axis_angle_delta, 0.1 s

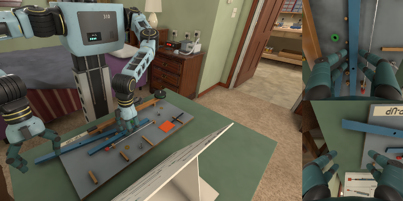R 446 -417 867, 26 0 -97, 0 100 0, 69, tips 19 -43 128, 19 42 128, -19 42 128, -19 -43 128. L 465 -111 809, 0 0 -100, 100 1 0, 26, tips 18 21 131, 19 -21 131, -19 -21 131, -19 21 131. Base. Camera 883 -379 1274, -60 58 -54, 68 73 3

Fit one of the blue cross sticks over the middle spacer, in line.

right rotation: -0.01 0.26 -0.96 0.1; gripper: 6.9; index: 0.0 0.0 0.0; middle: 0.0 0.0 0.1; ring: 0.0 0.0 0.0
left position: 0.0 -0.1 -0.3; rotation: -0.88 -0.47 0.07 0.2; gripper: 2.6; thumb: 0.0 0.0 0.0; index: 0.0 0.0 0.0; middle: 0.0 0.0 0.0; ring: 0.0 -0.1 0.0
base: 0.0 0.0 0.0
